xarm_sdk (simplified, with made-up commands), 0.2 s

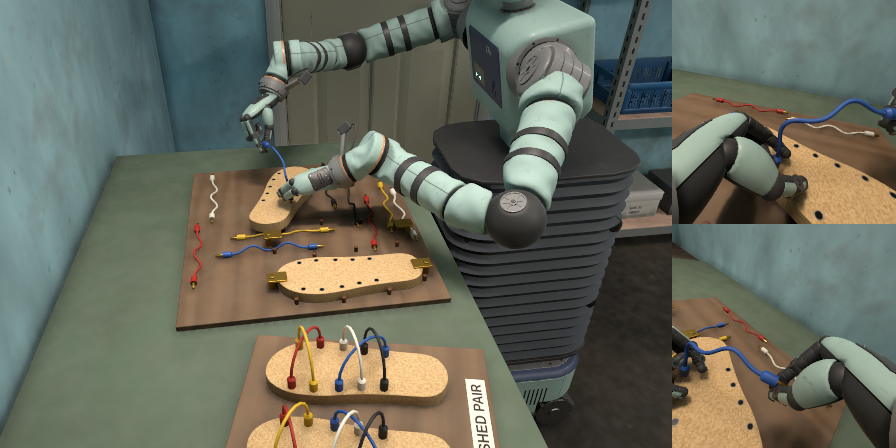R 618 83 107, -12 45 -89, 93 35 5, 0, tips 12 35 104, 16 42 105, 6 38 53. L 569 182 57, 43 -64 -63, -83 -56 0, 15, tips 13 -20 105, 13 -58 105, 5 -37 63. Base. Camera 593 1162 632, -10 -82 -56, -99 12 0
right.set_servo_cartesian([617.8, 83.1, 106.7, 176.5, -27.4, 112.2])
right.set_gripper_position(0)
right.move_thumb(11.9, 35.5, 104.4)
right.move_index(15.9, 42.4, 105.4)
right.move_middle(5.7, 38.1, 52.7)
left.set_servo_cartesian([569.5, 182.0, 57.5, -179.7, -51.0, -56.4])
left.set_gripper_position(158)
left.move_thumb(12.6, -20.0, 104.9)
left.move_index(12.6, -58.3, 105.2)
left.move_middle(5.1, -36.8, 63.2)
base.move(0.0, 0.0, 0.0)

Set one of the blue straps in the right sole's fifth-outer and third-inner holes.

right.set_servo_cartesian([621.2, 77.5, 92.2, 177.5, -33.4, 109.7])
right.move_thumb(13.4, 42.5, 101.9)
right.move_index(15.7, 34.7, 102.3)
right.move_middle(5.7, 37.4, 53.4)
left.set_servo_cartesian([569.6, 181.7, 57.3, -179.7, -51.0, -56.4])
left.set_gripper_position(159)
left.move_thumb(12.9, -20.4, 104.9)
left.move_index(12.8, -58.3, 105.2)
left.move_middle(5.0, -37.0, 63.7)
